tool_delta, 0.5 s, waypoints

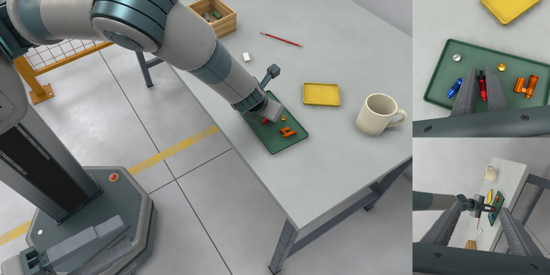R -195 537 169, 81 16 56, -5 98 -21, 70. L 133 746 598, 35 83 44, 79 0 -62, 15. Camera 771, -7 82 57, 100 8 0

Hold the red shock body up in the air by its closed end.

R498500504501500500497 L507513434476500524485
